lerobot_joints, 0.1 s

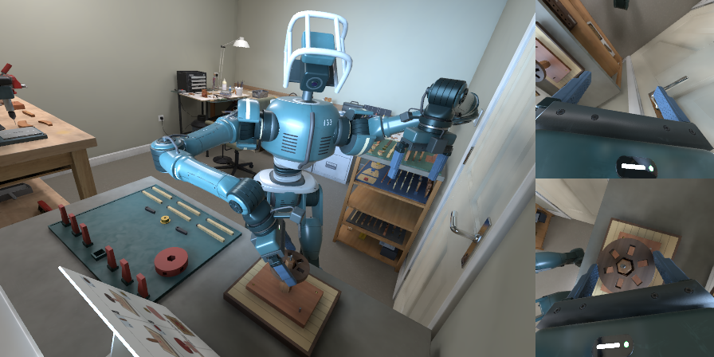R joints 81 44 -81 91 -76 65 -37, 523 -113 130, 9 56 -82, 98 -18 -2, 93. L joints 133 49 -106 105 -59 100 -125, 399 220 320, 0 0 -100, 0 100 0, 110. Torso joints 369. Base. Camera 943 -261 575, -88 15 -46, 11 99 10
{"right_j1.pos": 80.9, "right_j2.pos": 44.4, "right_j3.pos": -81.1, "right_j4.pos": 91.4, "right_j5.pos": -75.6, "right_j6.pos": 64.7, "right_j7.pos": -37.0, "right_grip.pos": 85, "left_j1.pos": 132.5, "left_j2.pos": 48.9, "left_j3.pos": -105.7, "left_j4.pos": 104.8, "left_j5.pos": -59.3, "left_j6.pos": 99.6, "left_j7.pos": -125.2, "left_grip.pos": 100, "t1.pos": 369.0, "forward.pos": 0.0, "left.pos": 0.0, "turn_left.pos": 0.0}

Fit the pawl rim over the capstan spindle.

{"right_j1.pos": 80.4, "right_j2.pos": 44.4, "right_j3.pos": -81.3, "right_j4.pos": 91.3, "right_j5.pos": -75.9, "right_j6.pos": 64.2, "right_j7.pos": -37.2, "right_grip.pos": 76, "left_j1.pos": 132.5, "left_j2.pos": 48.9, "left_j3.pos": -105.7, "left_j4.pos": 104.9, "left_j5.pos": -59.3, "left_j6.pos": 99.6, "left_j7.pos": -125.2, "left_grip.pos": 100, "t1.pos": 369.0, "forward.pos": 0.0, "left.pos": 0.0, "turn_left.pos": 0.0}
